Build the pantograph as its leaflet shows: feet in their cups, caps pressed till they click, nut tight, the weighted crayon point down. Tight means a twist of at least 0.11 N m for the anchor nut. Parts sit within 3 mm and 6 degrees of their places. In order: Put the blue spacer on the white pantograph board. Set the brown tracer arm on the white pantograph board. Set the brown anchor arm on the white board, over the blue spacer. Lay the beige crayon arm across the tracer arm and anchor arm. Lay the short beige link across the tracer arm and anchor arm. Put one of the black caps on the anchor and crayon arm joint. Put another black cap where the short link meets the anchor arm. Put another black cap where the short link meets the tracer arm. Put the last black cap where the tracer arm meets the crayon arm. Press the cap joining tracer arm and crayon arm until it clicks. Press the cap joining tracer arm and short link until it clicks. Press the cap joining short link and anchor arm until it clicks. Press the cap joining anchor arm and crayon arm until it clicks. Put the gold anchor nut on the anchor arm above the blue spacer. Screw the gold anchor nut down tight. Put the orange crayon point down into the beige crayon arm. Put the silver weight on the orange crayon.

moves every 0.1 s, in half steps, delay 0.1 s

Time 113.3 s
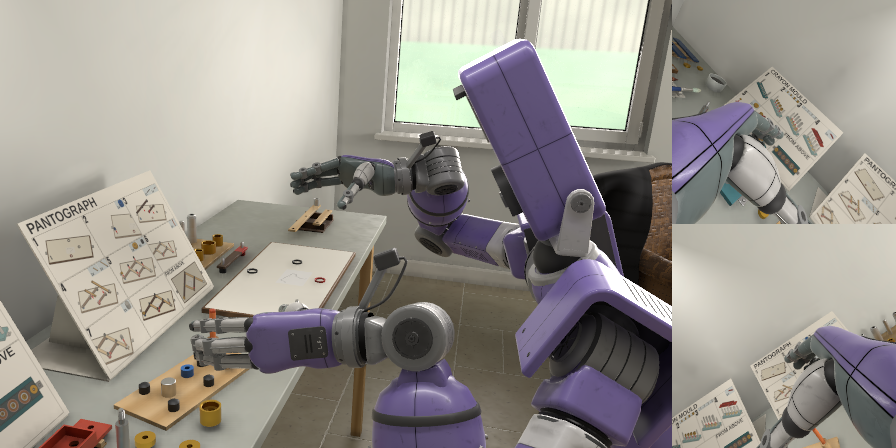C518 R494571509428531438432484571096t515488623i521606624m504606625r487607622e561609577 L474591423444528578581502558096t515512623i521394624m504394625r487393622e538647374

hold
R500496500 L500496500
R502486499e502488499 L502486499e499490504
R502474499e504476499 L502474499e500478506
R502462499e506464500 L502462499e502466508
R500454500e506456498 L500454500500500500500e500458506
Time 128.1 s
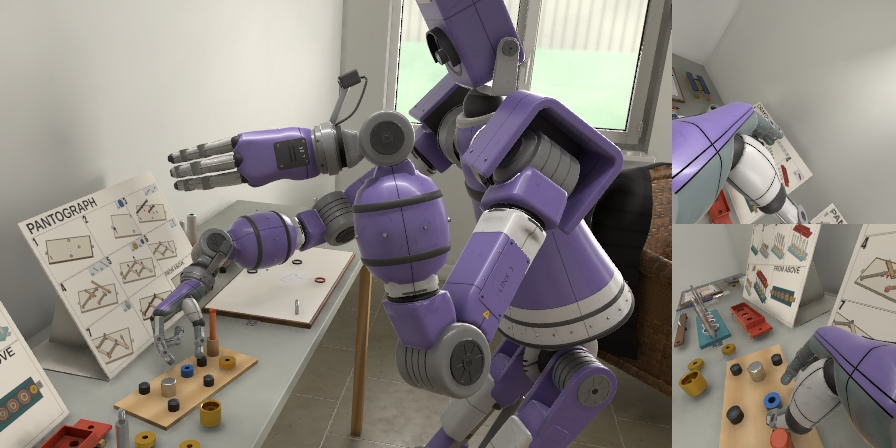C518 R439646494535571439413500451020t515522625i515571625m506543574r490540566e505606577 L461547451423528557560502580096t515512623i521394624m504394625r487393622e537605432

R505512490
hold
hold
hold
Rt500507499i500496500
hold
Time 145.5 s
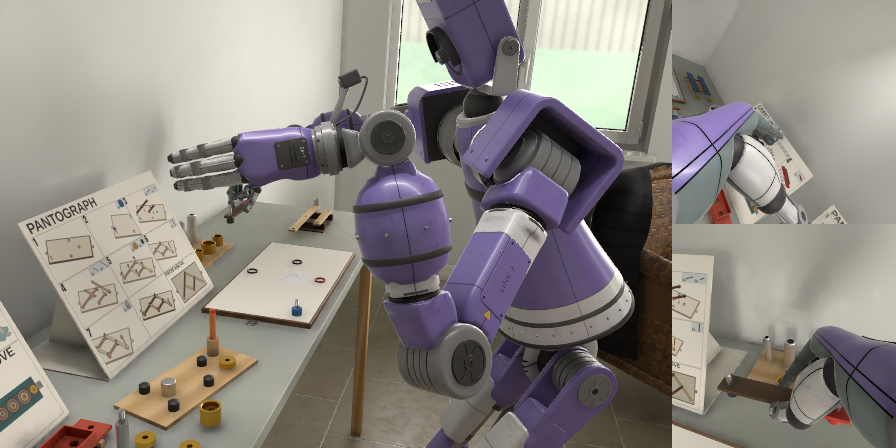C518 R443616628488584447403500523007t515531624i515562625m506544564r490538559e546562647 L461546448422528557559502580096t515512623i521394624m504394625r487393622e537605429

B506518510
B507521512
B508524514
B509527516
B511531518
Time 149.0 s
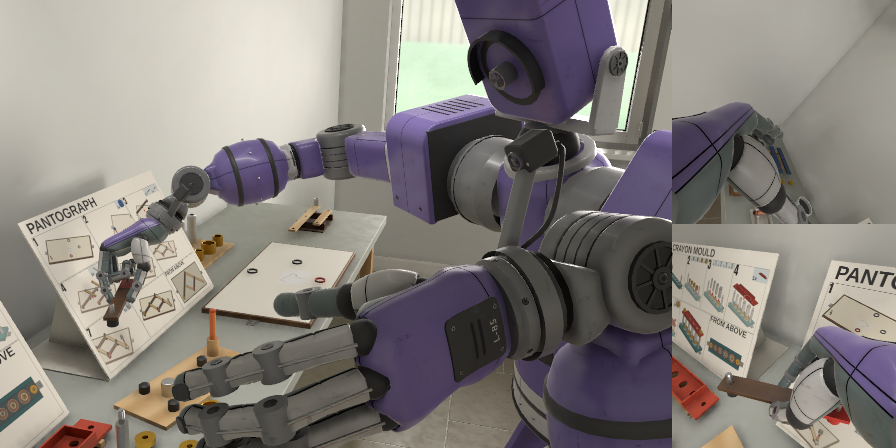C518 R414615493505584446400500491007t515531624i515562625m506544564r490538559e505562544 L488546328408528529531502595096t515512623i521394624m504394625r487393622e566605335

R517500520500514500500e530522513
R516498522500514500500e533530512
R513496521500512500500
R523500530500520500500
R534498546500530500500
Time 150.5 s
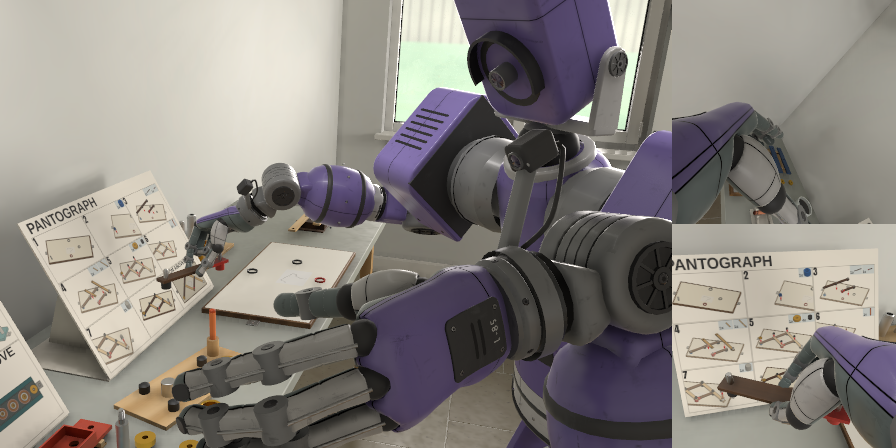C518 R439616530463584460427500568007t515531624i515562625m506544564r490538559e549589545 L488546328408528529531502595096t515512623i521394624m504394625r487393622e566605335

R544506557502538499500e541520484
R542508558500540500500e536522482
R541508556500540500500
R541508556500538500500
R541510556500538500500
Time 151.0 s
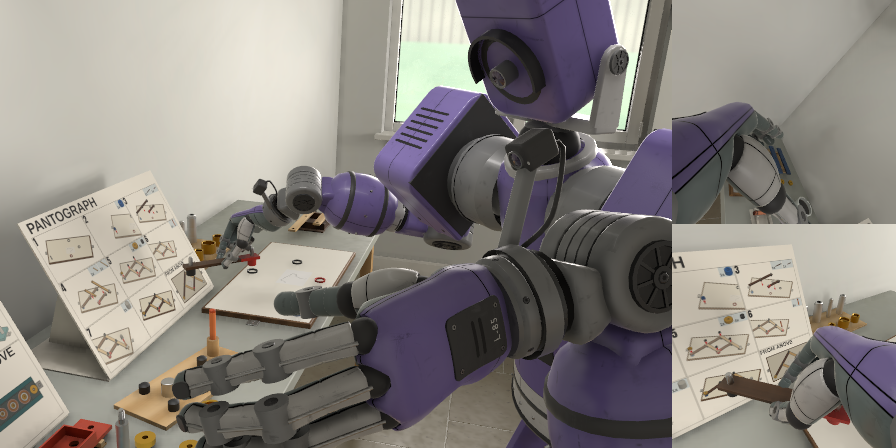C518 R450618546451584476455500589007t515531624i515562625m506544564r490538559e559595540 L488546328408528529531502595096t515512623i521394624m504394625r487393622e567605335

R540510556500538500500
R540510556500540500500
R539510555501538497500e511512488
R541510554501538497500e510510491
R539510555500538500500e507512489
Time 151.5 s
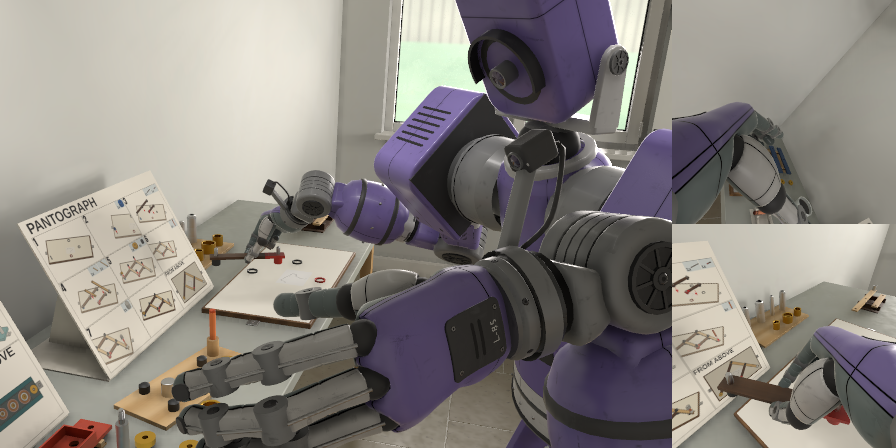C518 R461620561446584494489500599007t515531624i515562625m506544564r490538559e563599536 L488546328408528529531502595096t515512623i521394624m504394625r487393622e567605335

R540512556500540500500e503514489
R539510555502540499500e499512490
R540512556502540499500e495512491
R540514556500540500500e494512494
R539514555500538500500e490510495
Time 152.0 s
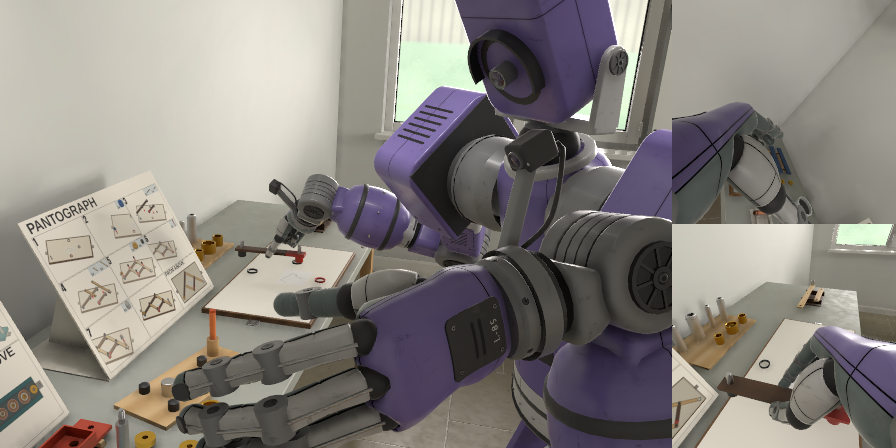C518 R471624577447584513525500597007t515531624i515562625m506544564r490538559e563603534 L488547328408528529531502595096t515512623i521394624m504394625r487393622e566605335

R537514555500538500500e486510496
R537516555500540500500e482508497
R537518555502540499500
R537520555502540499500
R536520553499538498500
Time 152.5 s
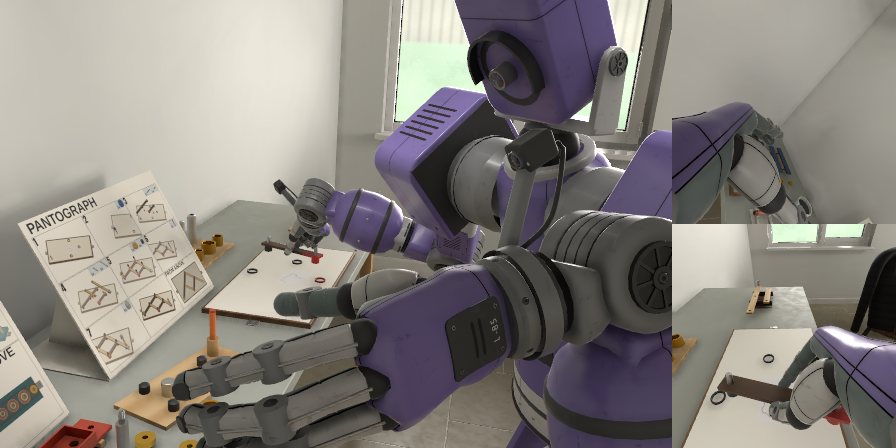C518 R481628592455584531557500582007t515531624i515562625m506544564r490538559e559605533 L488546328408528529531502595096t515512623i521394624m504394625r487393622e566605335

R536520553499538498500
R535520556502540499500
R535524556502540499500e467496509
R531524555500538500500
R521534550500534500500
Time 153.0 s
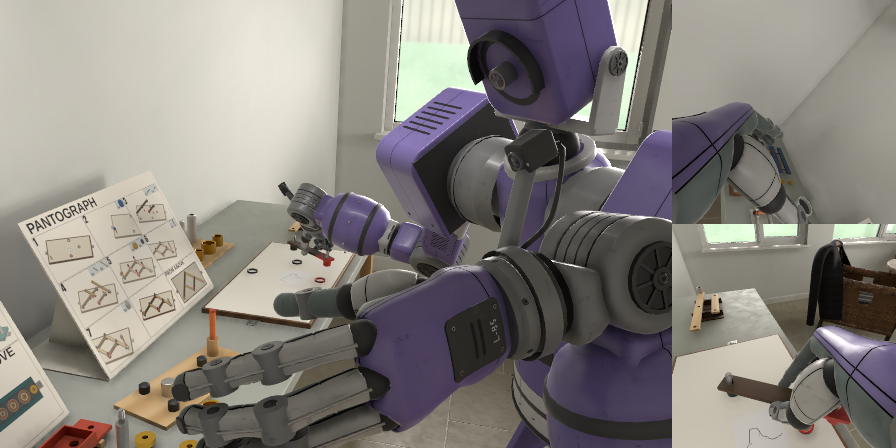C518 R491634607469584544582500558007t515531624i515562625m506544564r490538559e550605534 L488546328408528529531502595096t515512623i521394624m504394625r487393622e566605335

R505542542502526499500
R499534528502516499500
hold
hold
hold
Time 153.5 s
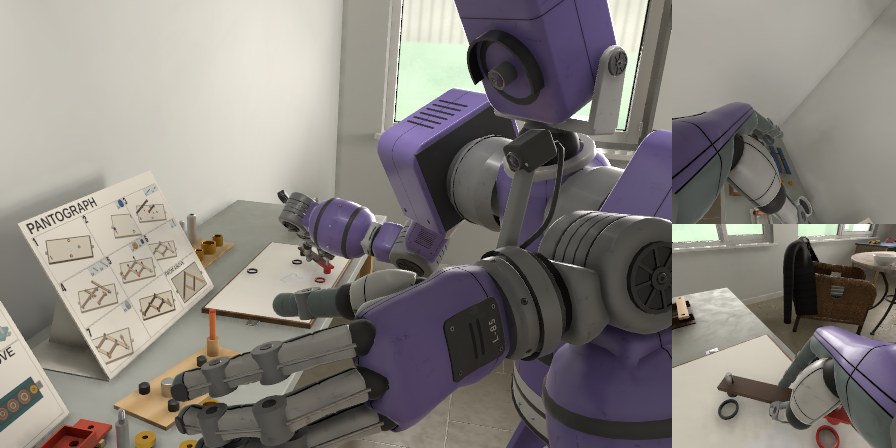C518 R492640613475584548589499547007t515531624i515562625m506544564r490538559e543605535 L488547328408528529531502595096t515512623i521394624m504394625r487393622e566605335

hold
R496502499
R493502498
R489502497
R488500496
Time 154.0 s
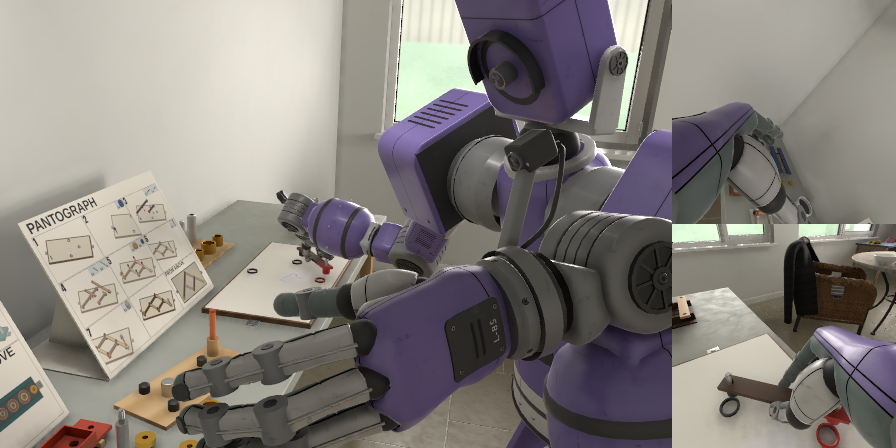C518 R491640613475584548588499547007t515531624i515562625m506544564r490538559e542605535 L488546328408528529531502595096t515512623i521394624m504394625r487393622e566605335

R488502496
R491502497
R491504497
R493508498
R496510499
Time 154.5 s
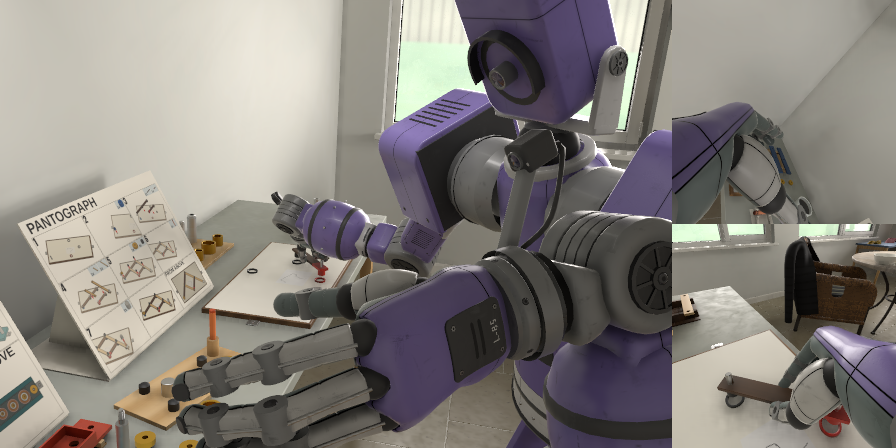C518 R488642612475584548588499547007t515531624i515562625m506544564r490538559e540605534 L488546328408528529531502595096t515512623i521394624m504394625r487393622e566605335

R497512499
R499512498
R502512499
R500512500
R500512500
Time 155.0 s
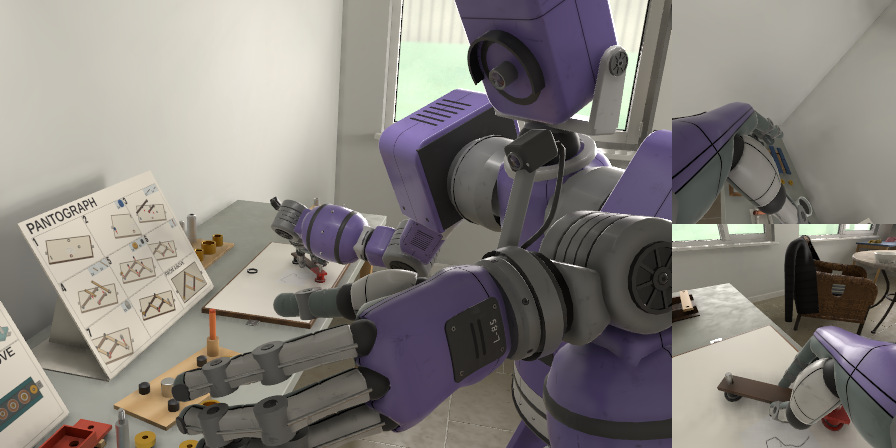C518 R488645612475584548588499547007t515531624i515562625m506544564r490538559e539606534 L488546328408528529531502595096t515512623i521394624m504394625r487393622e566605335

R500508500
hold
hold
R500500500
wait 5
Rt501508498i501492498
Rt501500500i500499500
Rt500499500i500501500
Rt500499500i500501500
Rt500498500i500502500
Rt500497500i500503500
Rt500493500i500507500m500500502r500501503
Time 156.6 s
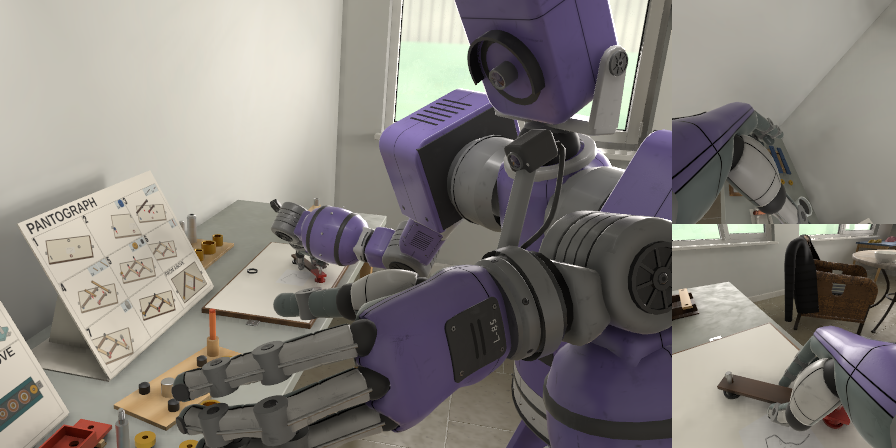C518 R488645612475584548588499547012t516528624i515566626m506544564r490538559e539606533 L488546328408528529531502595096t515512623i521394624m504394625r487393622e566605335

Rr500501504
Rm500499507r500501504
Rm500500506r500502504
Rm500500506r500501503
Rm500501503
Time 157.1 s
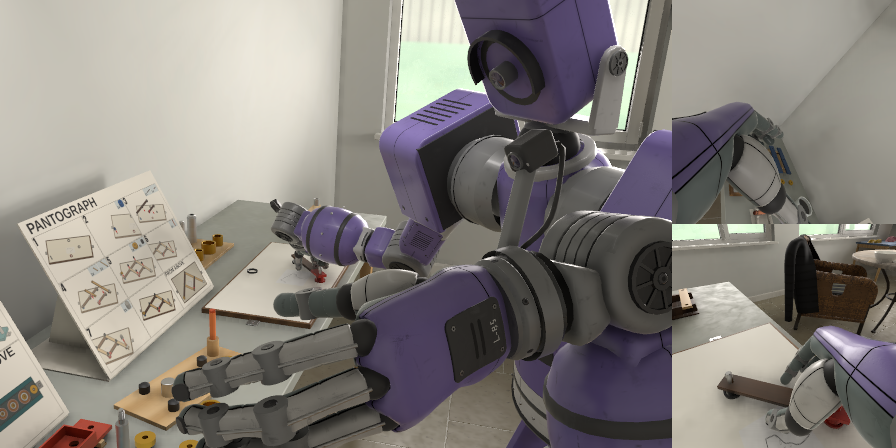C518 R488645612475584548588499547021t515522624i515572626m506543572r490540565e539606533 L488546328408528529531502595096t515512623i521394624m504394625r487393622e566605335

R503486495m500500502r500500501
R506460485
R505446463499494498500m500500501
R502448430497482499500
R499462406497474499500e560516483
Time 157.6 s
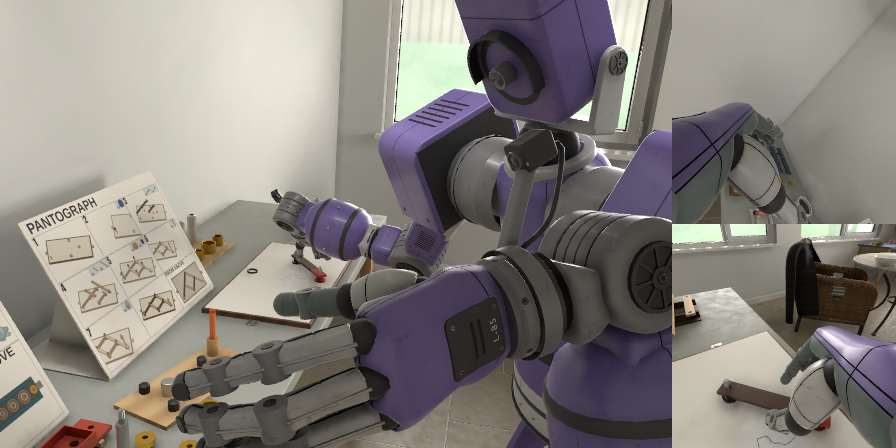C518 R489636604473584547586499552021t515522624i515572626m506543574r490540565e545607532 L488546328408528529530502595096t515512623i521394624m504394625r487393622e566605335

R494474391497468497500e558516479
R490482387497466497500e549514477
R487486384495466497500e543512477
R483490385495468497500e534510481
R480494387497468497500e522508484
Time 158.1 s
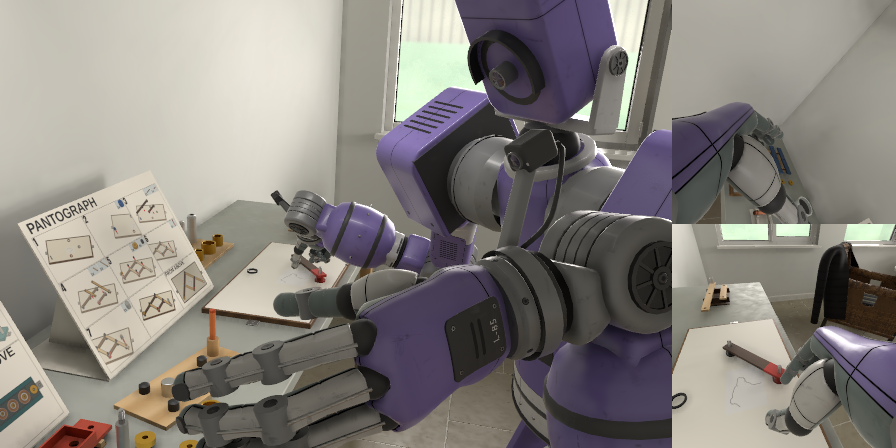C518 R486631575463586535568499574021t515522624i515572626m506543574r490540565e558611527 L488546328408528529530502595096t515512623i521394624m504394625r487393622e566605335

R475500386497466497500e515508487
R472504389496466495500
R466508389496466495500
R460510391497466497500
R459514394497468497500e475508495
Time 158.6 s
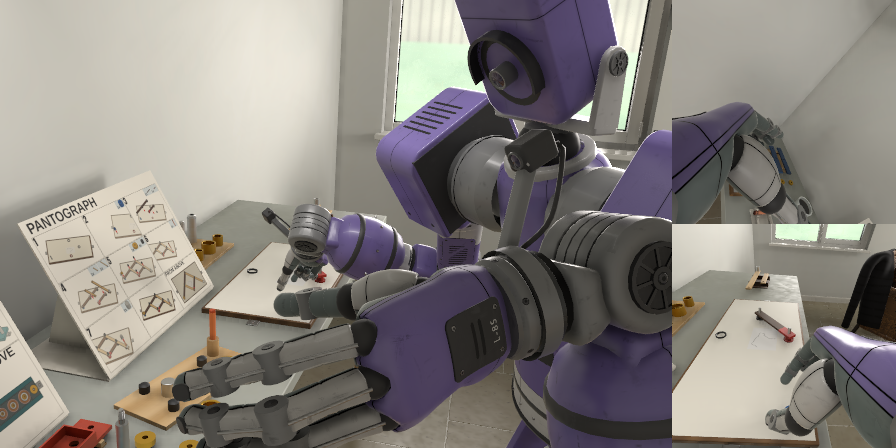C518 R478631546457588522543499590021t515522624i515572626m506543574r490540565e558613524 L488546328408528529530502595096t515512623i521394624m504394625r487393622e566605335

R456514392497466497500e468508498
R458514396497466497500e463510495
R459516395497468497500e457512491
R459514394499468496500
R458514392499466496500
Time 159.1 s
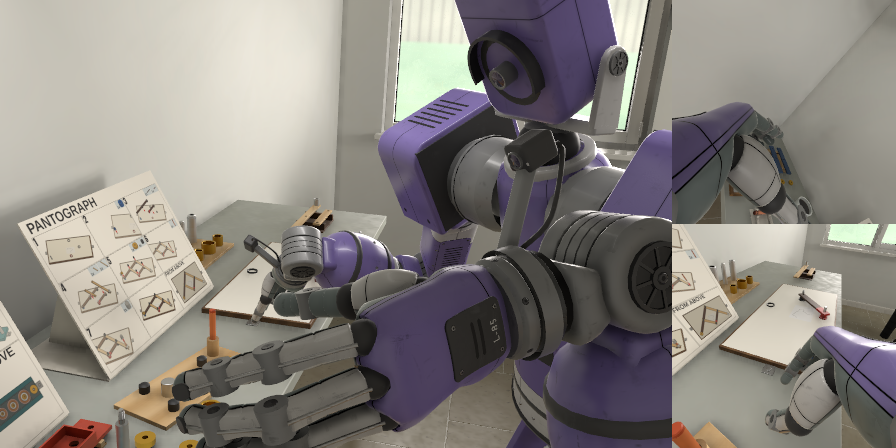C518 R467635517456589508515499599021t515522624i515572626m506543574r490540565e547616522 L488546328408528529530502595096t515512623i521394624m504394625r487393622e566605335

R461510393499466496500
R466506391497466497500
R472502389499466496500e457526451
R478498389499468496500e467534433
R484492387499468496500e476536420
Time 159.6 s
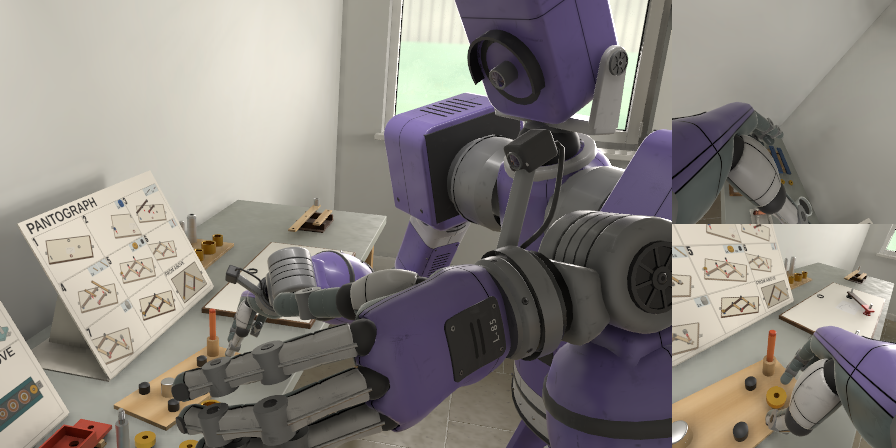C518 R458637488459591495486499599021t515522624i515572626m506543574r490540565e535622511 L488547328408528529530502595096t515512623i521394624m504394625r487393622e566605335

R488486386499466496500e481532411
R495482390499468496500e488526411
R501478388501468497500e491522408
R508474388501466497500e495518407
R513470391501466497500e499512406
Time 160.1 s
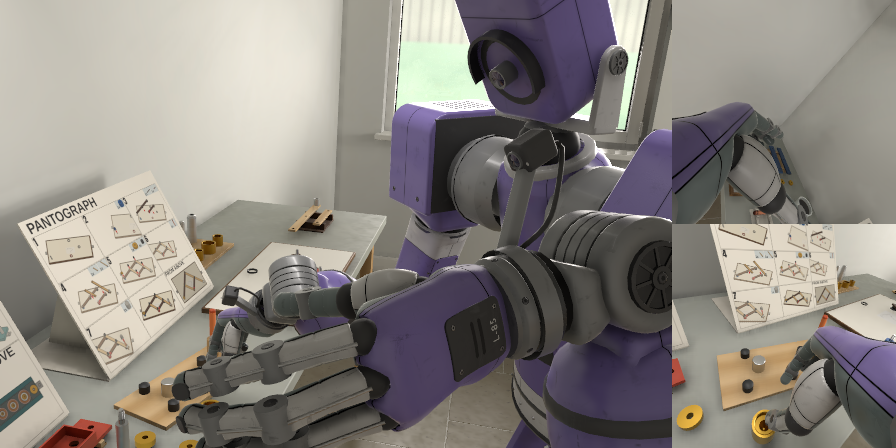C518 R458632458465592484457499590021t515522624i515572626m506543574r490540565e531629487 L488547328408528529530502595096t515512623i521394624m504394625r487393622e566605335

R517466391501468496500e501506407
R519464391501466496500e500500405
R515468392501468497500e498494417
R510472389501468497500e488490424
R501476388501468497500e473484437
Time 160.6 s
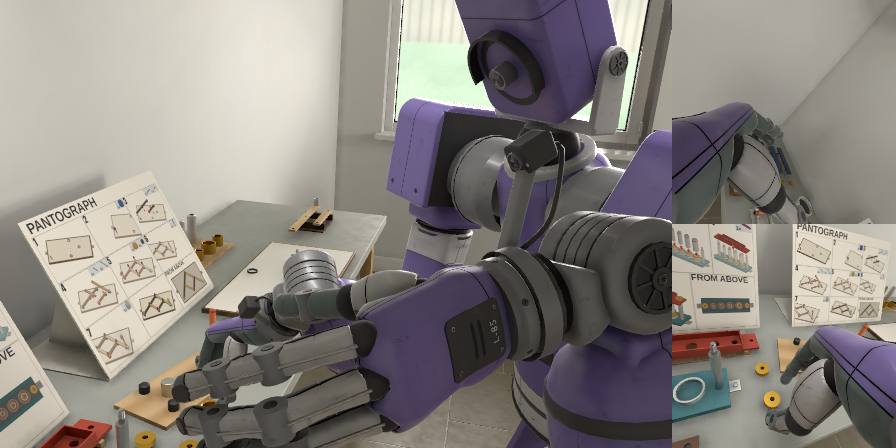C518 R462623430474594477433500574021t515522624i515572626m506543574r490540565e529628464 L488546328408528529530502595096t515512623i521394624m504394625r487393622e566605335

R492484385501466497500e455480452
R480492387501466497500e437474468
R470500388501466497500e422468479
R461508395501468497500e424466481
R453514395501468497500e426460480
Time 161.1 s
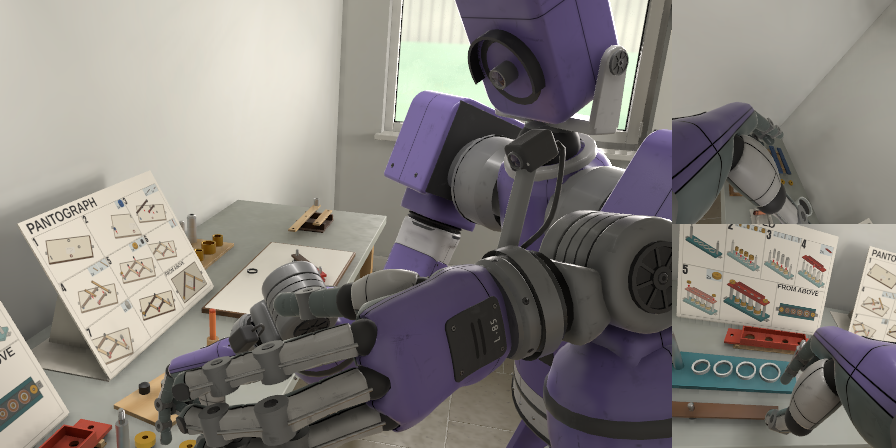C518 R456621400483595473414499551021t515522624i515572626m506543574r490540565e513621454 L488547328408528529530502595096t515512623i521394624m504394625r487393622e566605335

R452522400501468497500e442462477
R454534404501468497500e446462482
R462552422501472497500e465474490
R473564450499478498500e487490500
R487556475497486499500e502504506
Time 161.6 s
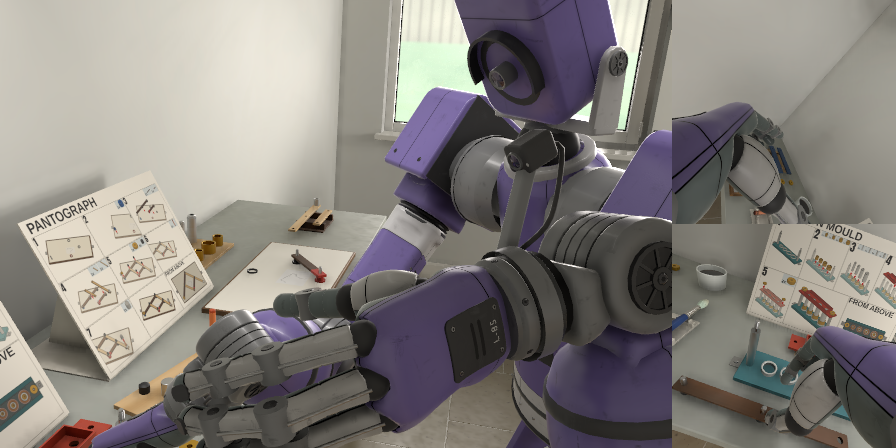C518 R447631378492596473404500527021t516522624i515572626m506543574r490540565e502613450 L488546328408528529530502595096t515512623i521394624m504394625r487393622e566605335

R496532493
R498508501498500501500
hold
R501502502
R497510499
R494526494
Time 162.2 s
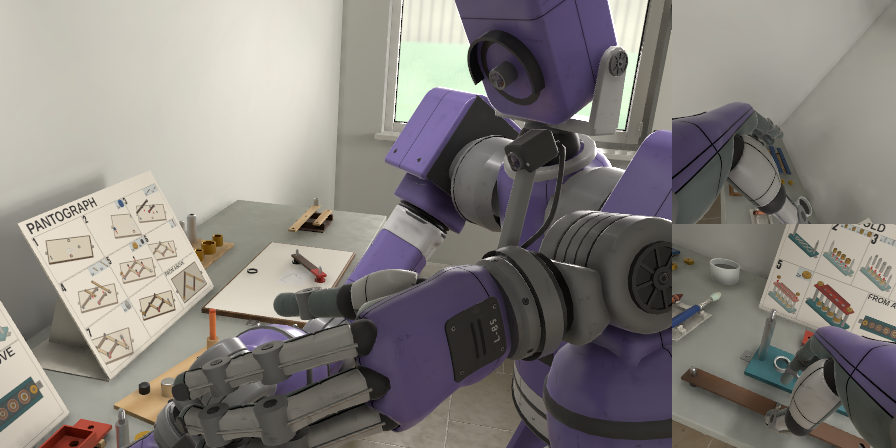C518 R446635377493596472403500525021t516522624i515572626m506543574r490540565e503614450 L488546328408528529531502595096t515512623i521394624m504394625r487393622e566605335

R492540490
R492548488
R494546487e499498496
R496538489e490492501
R496524493e487492504
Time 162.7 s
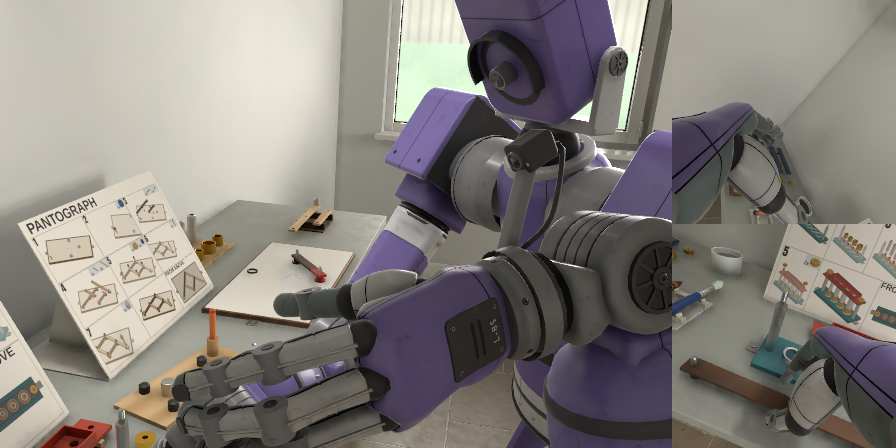C518 R444646374493596472403500525021t516522624i515572626m506543574r490540565e503613450 L488547328408528529530502595096t515512623i521394624m504394625r487393622e566605335

Re492496502
hold
hold
hold
Rt500505500i500494500
hold
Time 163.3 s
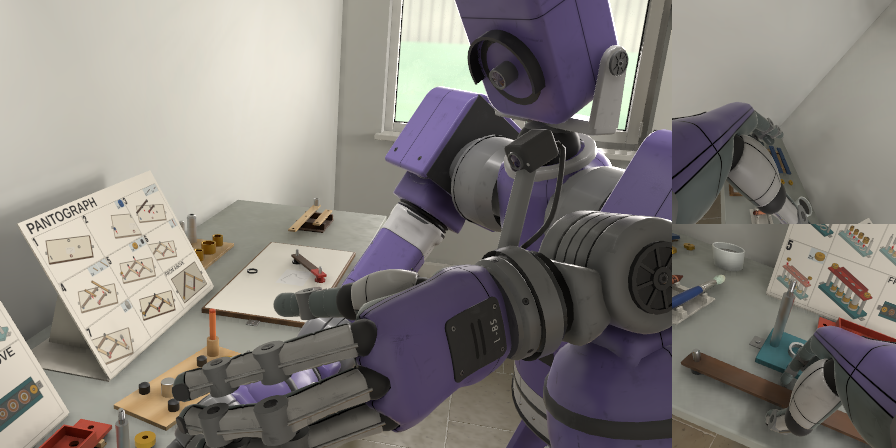C518 R444648373493596472403500525021t516522624i515572626m506543574r490540565e502613450 L488546328408528529531502595096t515512623i521394624m504394625r487393622e566605335

Ri500494500
Rt499504500i500494500
Rt499504500i500494500
Rt499504500i500493500
Rt500501500i500497499
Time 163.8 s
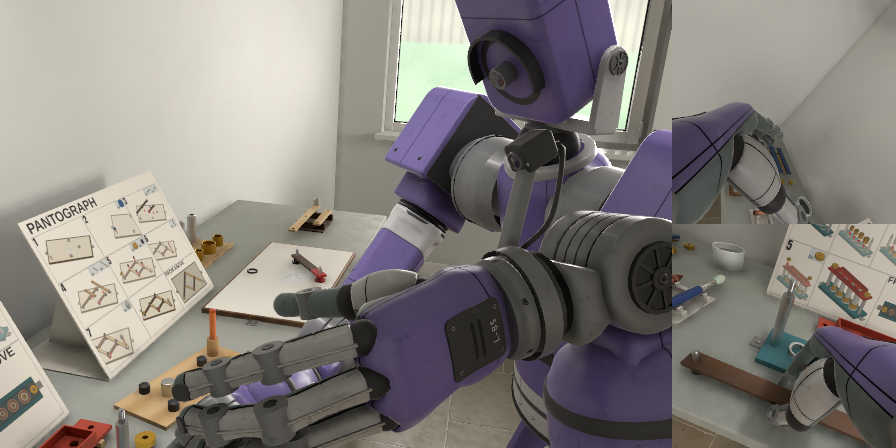C518 R444648373493596472403500525010t515528625i515563626m506543574r490540565e502613450 L488546328408528529531502595096t515512623i521394624m504394625r487393622e566605335

Rt501506498i501492497m500500499
Rt501513496i502487495m500500497r500500497
Rt502517495i503485495
Rm500500497r500500497
Ri502485495m500500497r500500497
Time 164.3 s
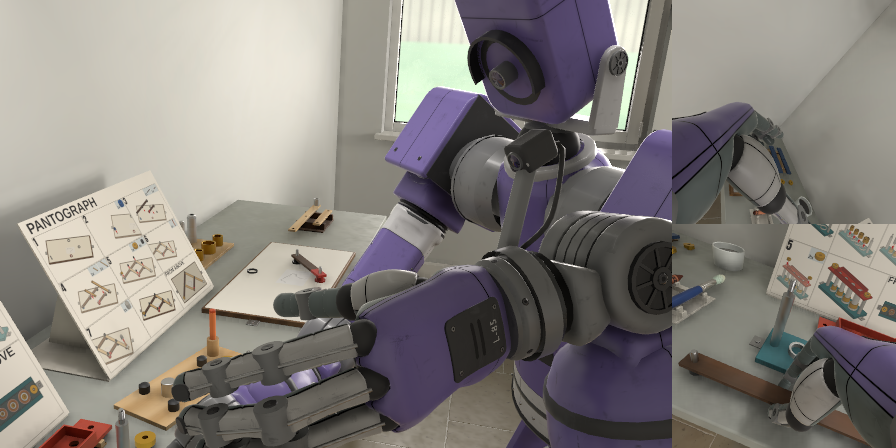C518 R444648373493596472403500525008t515529624i516561625m506543571r490540563e502613450 L488547328408528529531502595096t515512623i521394624m504394625r487393622e566605335

Rm500500497
Rm500500497r500500497
hold
Rm500500497r500501497
hold
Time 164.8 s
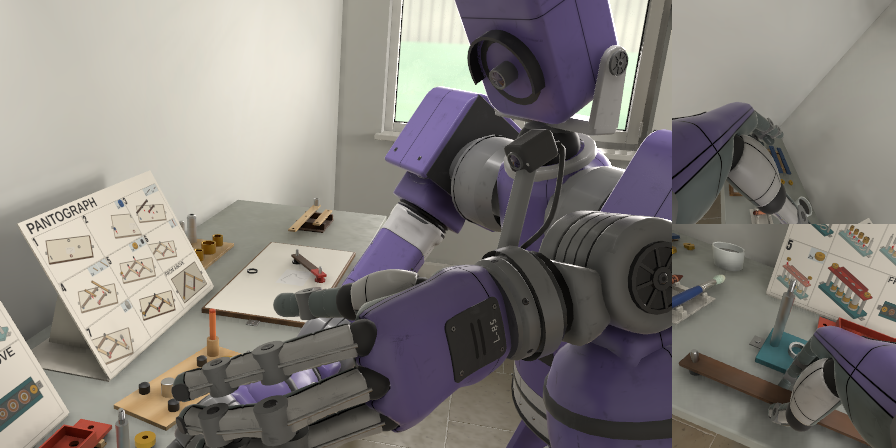C518 R444648373493596472403500525008t515529624i515561625m506544567r490540558e502613450 L488546328408528529531502595096t515512623i521394624m504394625r487393622e566605335

Rm500500498r500498500
Rr500498500
Rr500498501
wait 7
R501472502
R501444508
R498428526
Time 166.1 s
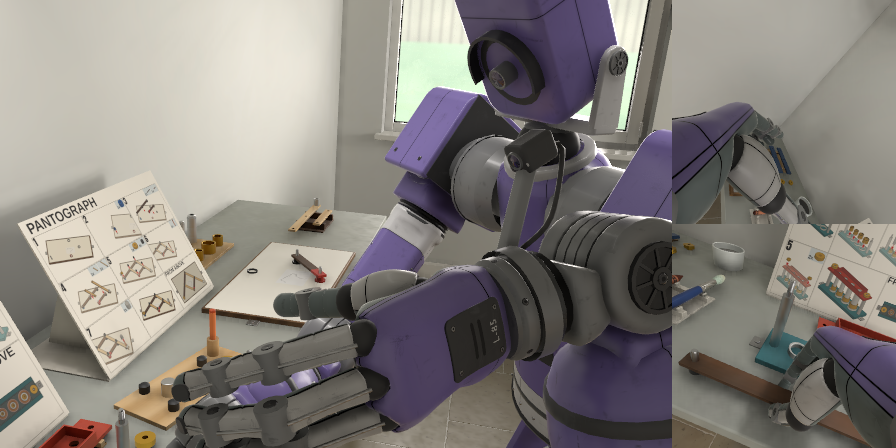C518 R444644374493596471403500525008t515529624i515561625m506544565r490538558e501612450 L488547328408528529531502595096t515512623i521394624m504394625r487393622e566605335

R498428545
R497432560e478500541
R497438566e477500545
R495440575e477498552
R496444577e467488561
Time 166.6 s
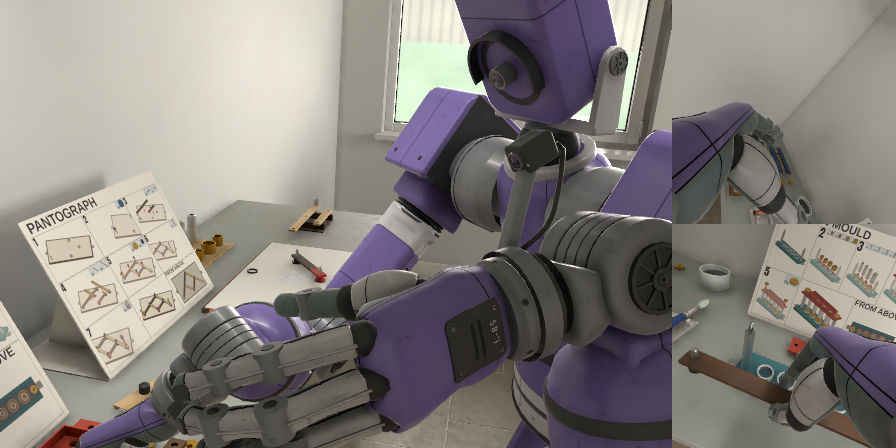C518 R443627387493595471403500525008t515529624i515561625m506544565r490538558e496613461 L488547328408528529531502595096t515512623i521394624m504394625r487393622e566605335

R496448577e468484563
R495452580e476488561
R494456584e485494557
R495462586e490494560
R493466589
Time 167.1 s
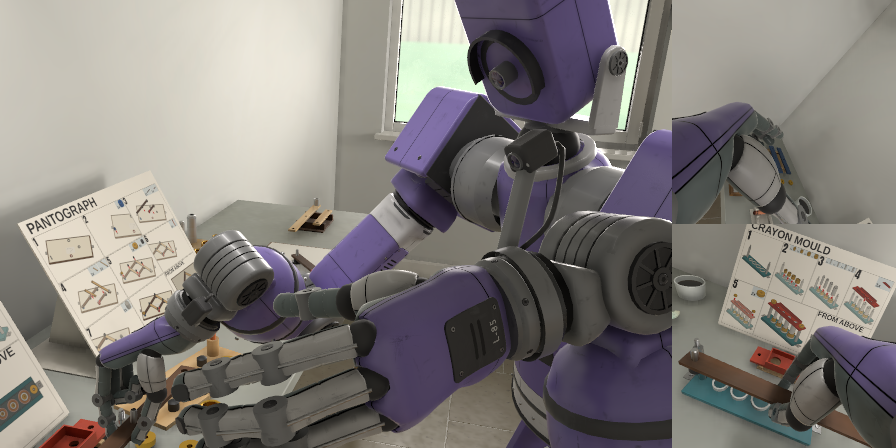C518 R442614408493595471403500525008t515529624i515561625m506544565r490538558e491610477 L488547328408528529531502595096t515512623i521394624m504394625r487393622e566605335

R491472587
R490476592
R490480592502502499500
R490484592500510500500
R489488590500520500500
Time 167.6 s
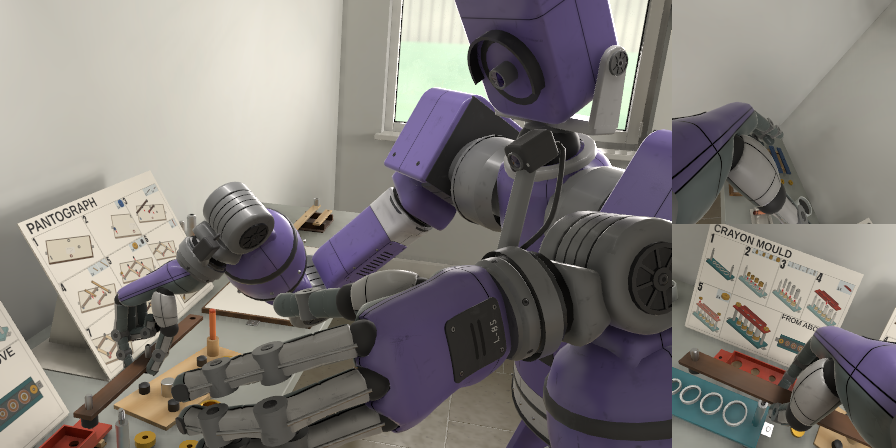C518 R440607432492596472403500526008t515529624i515561625m506544565r490538558e492609494 L488546328408528529531502595096t515512623i521394624m504394625r487393622e566605335

R489490590502530499500e510492549
R489492590502536499500e509490546
R489496590500538500500e505476561
R488498590500538500500e503458579
R487500595502540499500e504446583
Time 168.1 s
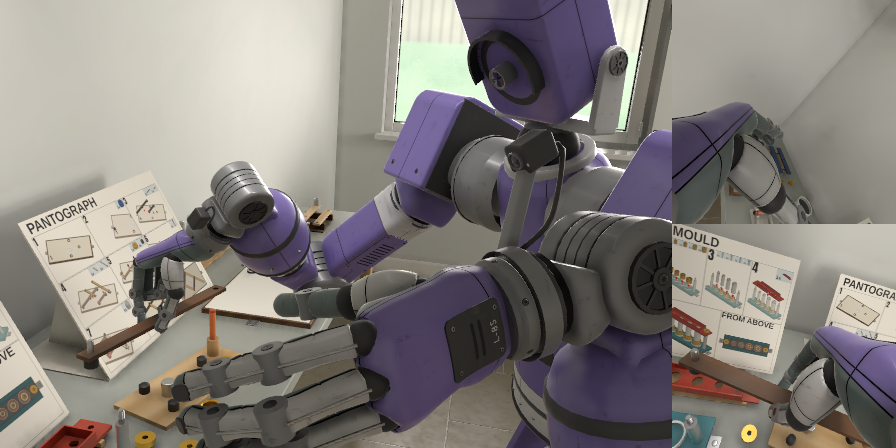C518 R437605456485595475415500552008t515529624i515561625m506544565r490538558e495604510 L488547328408528529531502595096t515512623i521394624m504394625r487393622e566605335

R488502592502540499500e509450573
R490504592500540500500e513456565
R491504589500538500500e516462556
R493502593500538500500e519464551
R493502595500538500500e524466547
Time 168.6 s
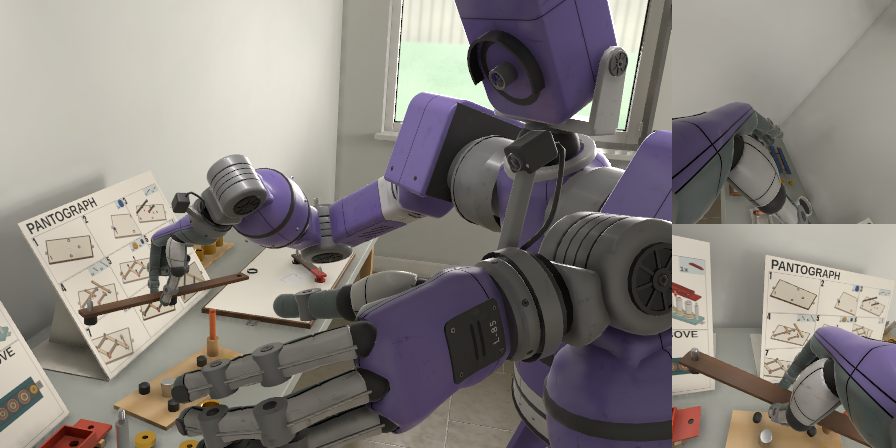C518 R434606480477595482438500579008t515529624i515561625m506544565r490538558e499593527 L488547328408528529531502595096t515512623i521394624m504394625r487393622e566605335

R497506594502538499500e524468542
R500506590502538499500e523468539
R504506589502540499500e524470536
R508506590500538500500e526472534
R510506589500538500500e527474531
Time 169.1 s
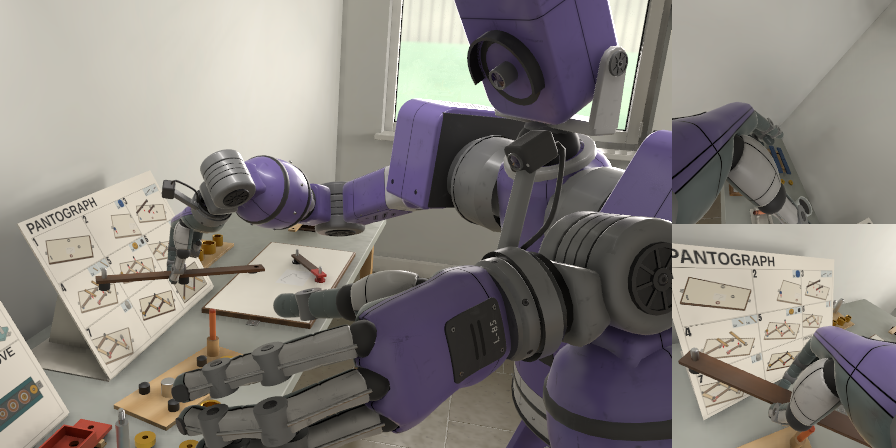C518 R434607504472596491469500595008t515529624i515561625m506544565r490538558e506585537 L488546328408528529531502595096t515512623i521394624m504394625r487393622e566605335

R515508592501540497500e526474529
R519504589502538499500e528472527
R522508587502538499500e530476526
R526506586500538500500e531476525
R532508584500538500500e531474524
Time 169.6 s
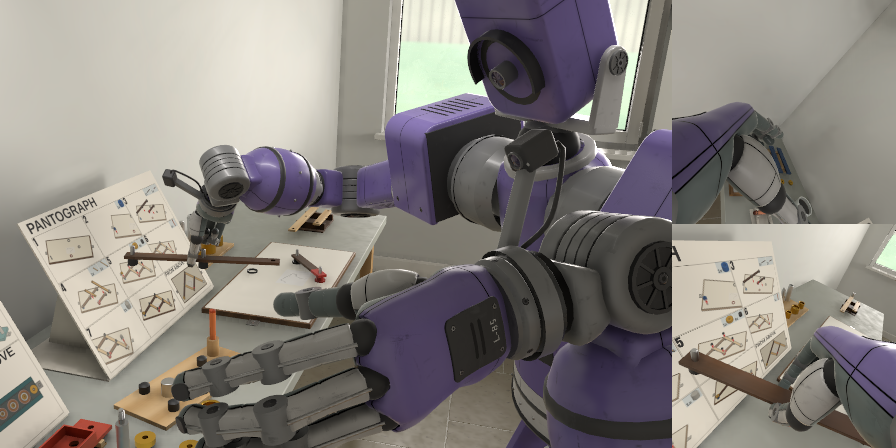C518 R439609528471596501503500600008t515529624i515561625m506544565r490538558e514579544 L488547328408528529531502595096t515512623i521394624m504394625r487393622e566605335

R536508583502538499500e532476521
R539508582502538499500e532478519
R545508578502538499500e533480519
R548510577502540499500e533482517
R548510575500538500500e532486513
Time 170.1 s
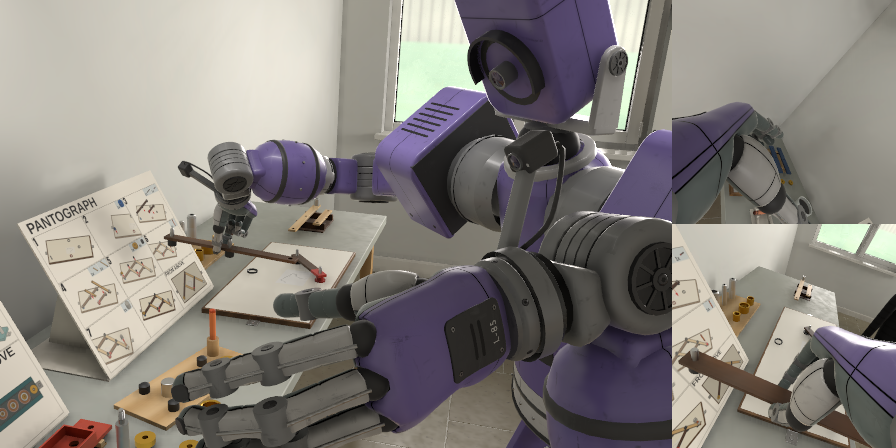C518 R449611550473596511537500593008t515529624i515561625m506544565r490538558e523573549 L488547328408528529531502595096t515512623i521394624m504394625r487393622e566605335

R550514576500540500500e531490511
R550518574502538499500e528496508
R547522573501538497500e522506503
R546528575500538500500e517510501
R540536571500538500500
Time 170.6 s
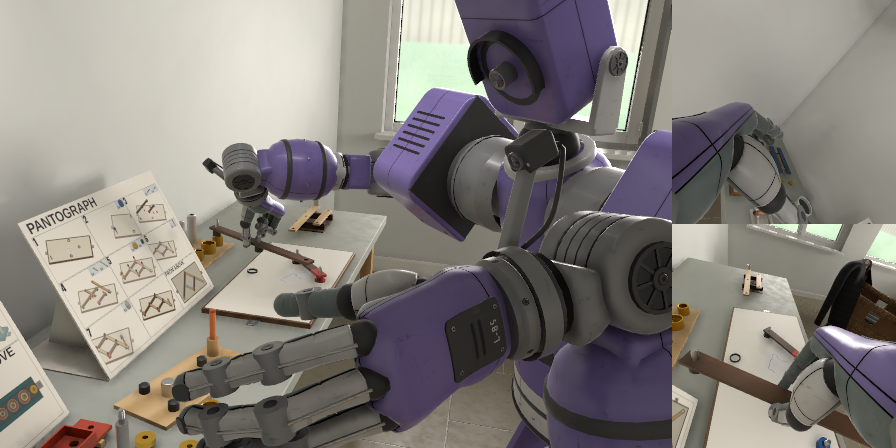C518 R462616570478596519567500575008t515529624i515561625m506544565r490538558e530573551 L488546328408528529531502595096t515512623i521394624m504394625r487393622e566605335

R537550568502540499500
R528558558502536499500
R517564545500530500500
R507560529500522500500
R502538514502512499500
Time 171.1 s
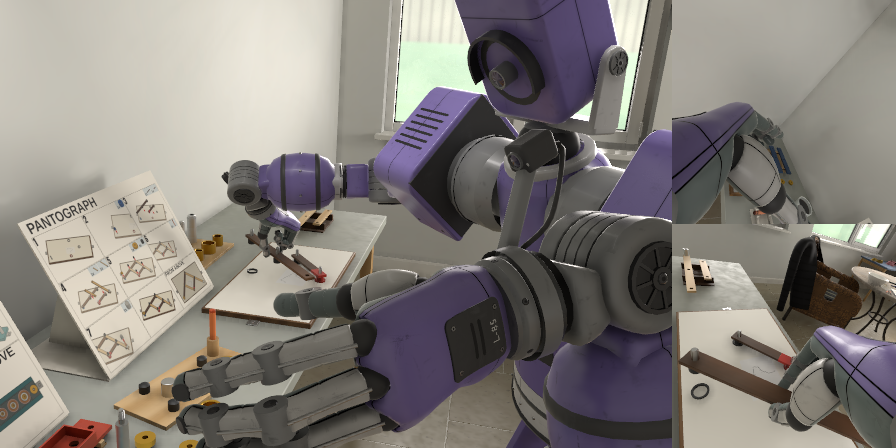C518 R470630585486596525586500550008t515529624i515561625m506544565r490538558e527576549 L488547328408528529531502595096t515512623i521394624m504394625r487393622e566605335

R501514504
hold
hold
R495506497498500501500
R487514494496500499500
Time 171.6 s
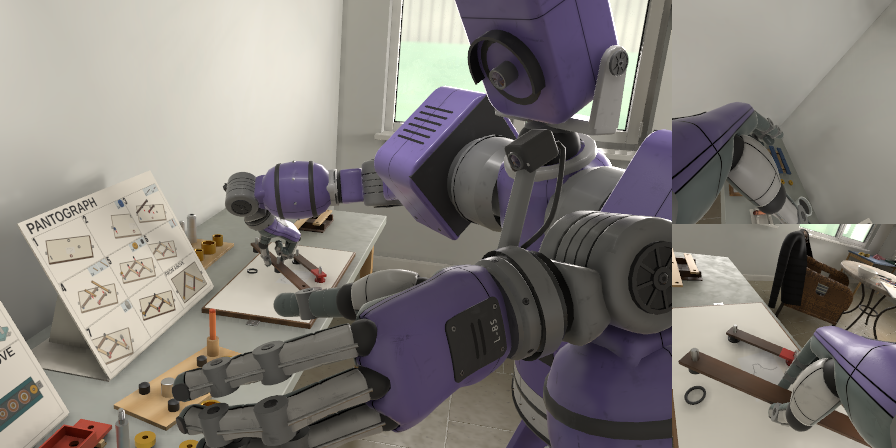C518 R470634586487596526588500547008t515529624i515561625m506544565r490538558e526577549 L488546328408528529531502595096t515512623i521394624m504394625r487393622e566605335

R485518492495502497500
R487518494e478492497
R492518496497500499500
R497514497
R499508498
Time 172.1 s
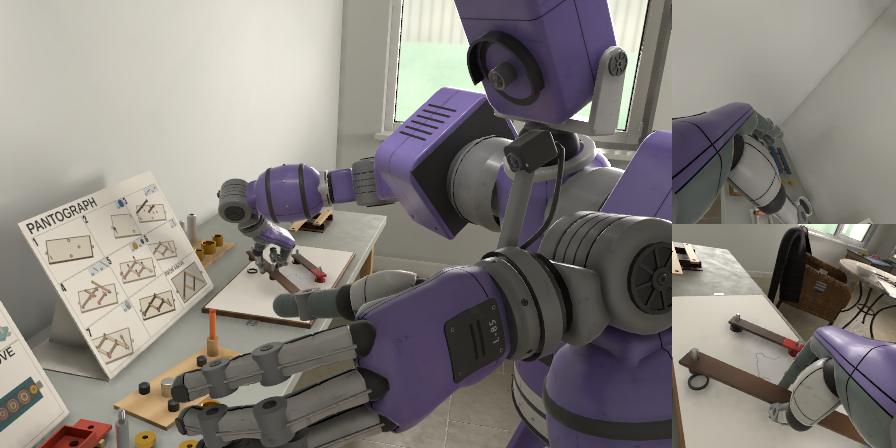C518 R467638585488597523588500547008t515529624i515561625m506544565r490538558e521576548 L488547328408528529531502595096t515512623i521394624m504394625r487393622e566605335

R500504500
hold
hold
hold
R500502500
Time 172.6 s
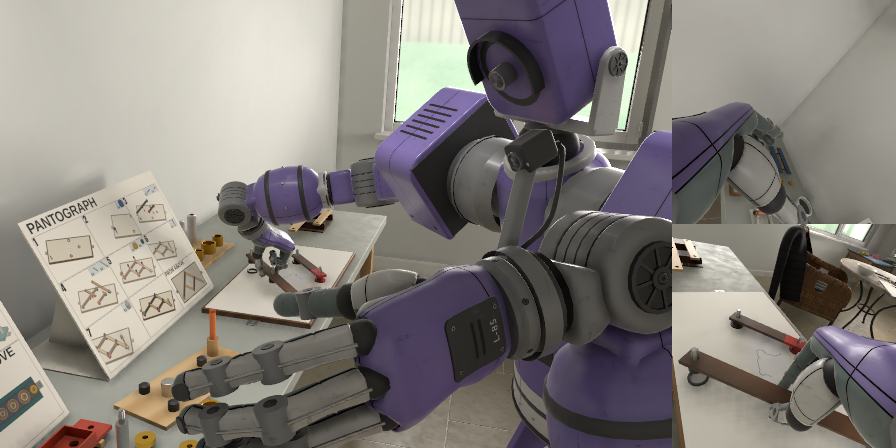C518 R467639585488597523588500547008t515529624i515561625m506544565r490538558e521576548 L488546328408528529531502595096t515512623i521394624m504394625r487393622e566605335

R500508500
R500510500502500499500
R500510500
R500510500
R500510500
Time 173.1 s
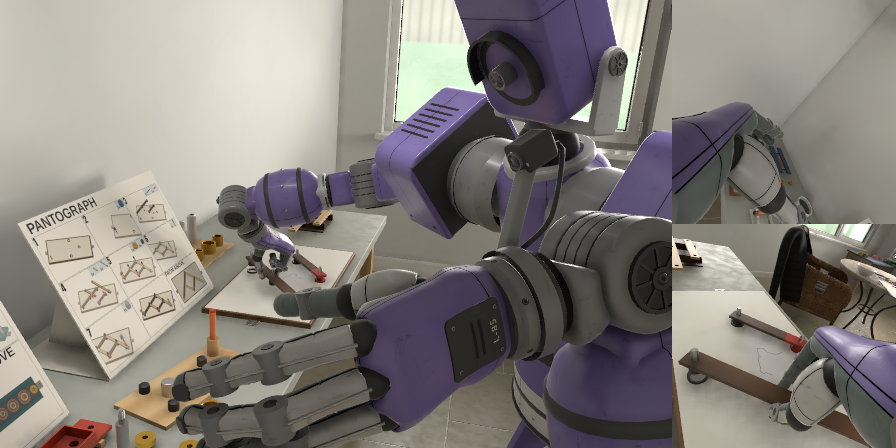C518 R467641585488596524588499547008t515529624i515561625m506544565r490538558e521577547 L488547328408528529531502595096t515512623i521394624m504394625r487393622e566605335

R500510500
R500510500
R500510500
R500510500
R500510500
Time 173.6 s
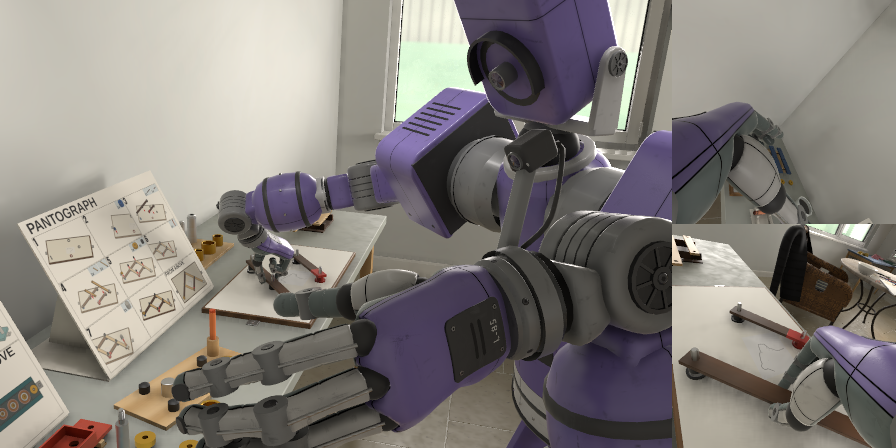C518 R467644585488596524588499547008t515529624i515561625m506544565r490538558e520578547 L488546328408528529531502595096t515512623i521394624m504394625r487393622e566605335

R500510500
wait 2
Rt501512497i502488497
Rt501504499i501496499
Rt500499500i500501500
Rt500499500
Rt500498500i500501500
